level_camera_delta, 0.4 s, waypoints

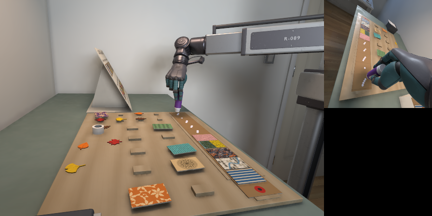R 77 150 753, 1 100 0, -27 0 -96, 19, tips 16 27 122, 24 61 123, 6 61 122, -8 29 64, -17 31 56. Base. Camera 1100, 1 26 97, 100 -5 0

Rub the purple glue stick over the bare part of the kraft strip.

R462489467497519501485t501518494i499491497m500490495r500500499l500500501 B500500500
